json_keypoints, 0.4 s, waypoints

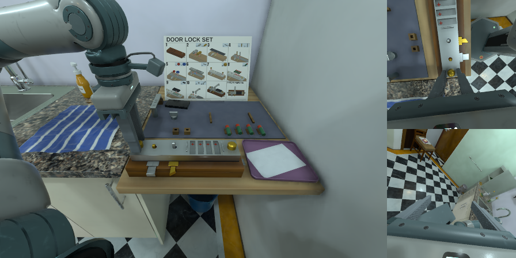R -145 -2 443, -37 78 -51, 60 62 52, 128. L 335 280 79, 0 0 -100, -90 -44 0, 33. Base. Head 22 39. Camera 132 34 351, 72 30 -63, 38 -92 0
{"right": {"points": [-100.9, -95.2, 503.5, -189.1, -47.1, 404.6, -101.0, 44.0, 481.0]}, "left": {"points": [334.6, 279.9, 198.6, 310.9, 268.1, 78.6, 358.9, 291.3, 78.6]}, "base": [0.0, 0.0, 0.000], "head": [0.391, 0.676]}

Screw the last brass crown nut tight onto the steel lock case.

{"right": {"points": [-100.8, -95.2, 503.4, -188.9, -46.9, 404.5, -100.8, 44.0, 481.1]}, "left": {"points": [334.6, 279.5, 199.3, 332.7, 253.1, 79.3, 336.6, 306.2, 79.3]}, "base": [-0.1, 0.0, 0.000]}
